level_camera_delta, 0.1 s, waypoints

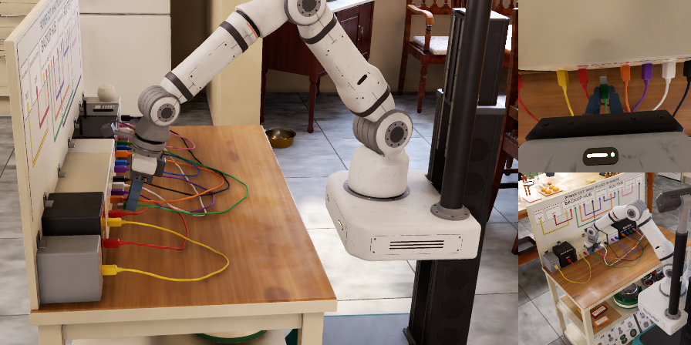R -252 657 1441, -28 96 -4, -14 0 99, 14. Base. Camera 1471, 1 37 93, 100 -3 0

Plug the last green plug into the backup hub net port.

R499502502500500500486 B500500500
